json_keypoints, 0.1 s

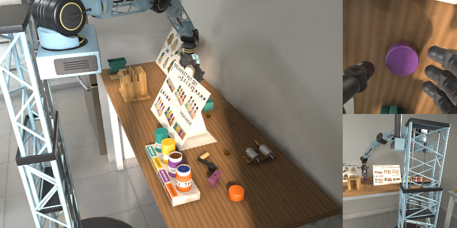R 685 594 70, -1 0 -100, 97 23 -1, 74, tips 0 -49 176, 30 48 178, 0 48 178, -30 48 178. Base. Camera 157 -1294 969, 18 85 -50, 97 -23 -3
{"arm": {"points": [685.6, 593.6, 190.5, 638.9, 583.0, 70.8, 730.7, 604.4, 70.2], "thumb": [0.0, -49.5, 175.5], "index": [30.3, 47.9, 178.2], "middle": [0.0, 48.1, 178.0], "ring": [-30.3, 48.3, 178.1]}, "base": [0.0, 0.0, 0.000]}

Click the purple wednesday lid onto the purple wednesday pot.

{"arm": {"points": [685.0, 592.9, 180.9, 639.1, 582.9, 60.8, 731.0, 604.4, 61.0], "thumb": [0.0, -49.8, 175.5], "index": [30.3, 47.6, 178.3], "middle": [0.0, 47.8, 178.0], "ring": [-30.3, 48.6, 178.3]}, "base": [0.1, 0.0, 0.000]}
